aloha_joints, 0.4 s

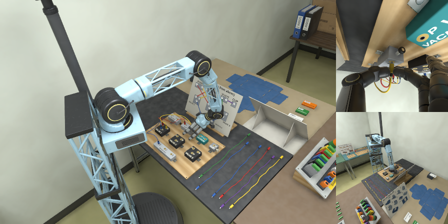R joints -12 82 2 83 42 53 106, 555 280 76, -53 45 -71, -65 -76 0, 5, tips 0 -16 158, 30 97 176, 0 12 160, -30 94 176. Torso joints 843. Camera 100 -960 1393, 17 74 -66, 94 -32 -11
[-0.213, 1.434, 0.030, 1.447, 0.731, 0.931, 1.854, 0.03, 0.000, -0.016, 0.158, 0.030, 0.097, 0.176, 0.000, 0.012, 0.160, -0.030, 0.094, 0.176, 0.843]

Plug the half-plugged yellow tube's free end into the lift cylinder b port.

[-0.214, 1.447, 0.030, 1.433, 0.731, 0.931, 1.855, 0.00, 0.000, -0.003, 0.150, 0.030, 0.095, 0.176, 0.000, -0.008, 0.148, -0.030, 0.094, 0.176, 0.842]
